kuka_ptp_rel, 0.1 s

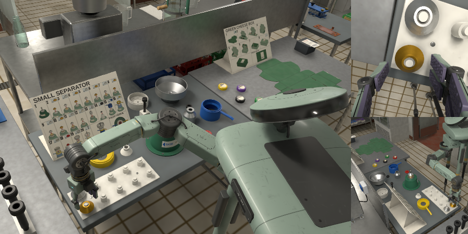R joints -40 105 -96 74 -73 88 75, 357 597 71, 0 0 -100, 61 -79 0, 66. Torso joints 605. Base. Camera -403 522 1130, 72 -25 -65, -26 -96 8

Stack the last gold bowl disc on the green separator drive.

PTP_REL {A1 0.10, A2 -0.63, A3 -0.49, A4 0.40, A5 -0.51, A6 -0.75, A7 0.19}
